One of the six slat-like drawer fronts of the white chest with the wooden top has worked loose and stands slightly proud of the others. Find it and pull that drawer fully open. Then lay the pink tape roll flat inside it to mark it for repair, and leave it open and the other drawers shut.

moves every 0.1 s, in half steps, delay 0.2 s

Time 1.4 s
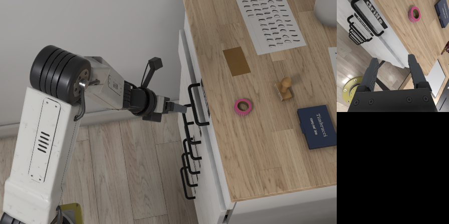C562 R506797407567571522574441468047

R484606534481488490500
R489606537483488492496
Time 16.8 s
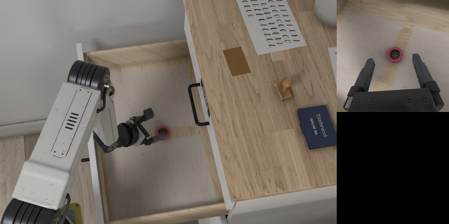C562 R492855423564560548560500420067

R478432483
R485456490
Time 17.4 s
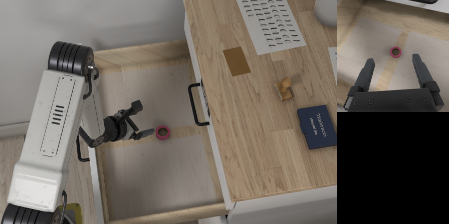C562 R485837419564560548560500420067

hold
hold
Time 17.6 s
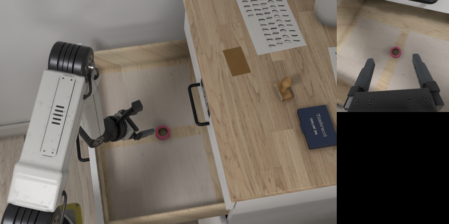C562 R486837419564560548560500420067

hold
hold
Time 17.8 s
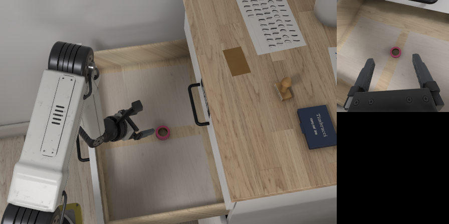C562 R486837419564560548560500420067

hold
hold
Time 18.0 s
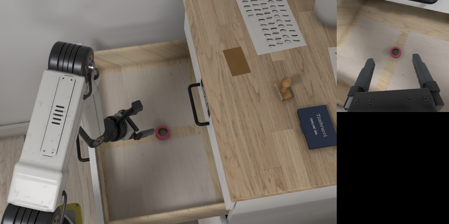C562 R486837419564560548560500420067

hold
hold
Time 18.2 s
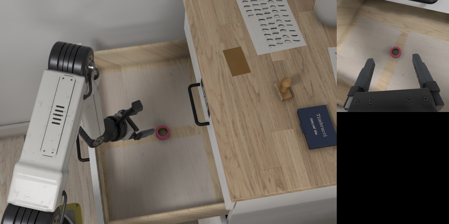C562 R486837419564560548560500420067

hold
hold
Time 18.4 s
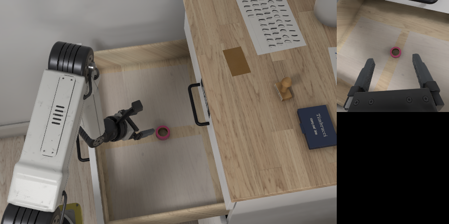C562 R486837419564560548560500420067

hold
hold
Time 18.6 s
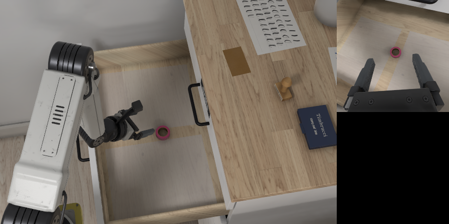C562 R486837419564560548560500420067

hold
hold
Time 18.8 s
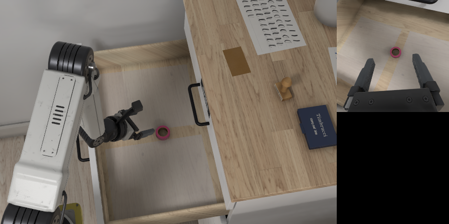C562 R486837419564560548560500420067

done
